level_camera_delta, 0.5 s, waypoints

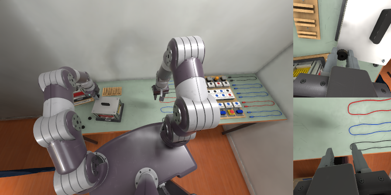R 87 680 390, 0 100 -1, 99 1 15, 44. L -375 738 426, 0 100 0, -2 0 -100, 25. Base. Camera 885, 0 87 49, 100 0 0

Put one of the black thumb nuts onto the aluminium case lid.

R500500500500500500500 L501500500501588500515 B500500500
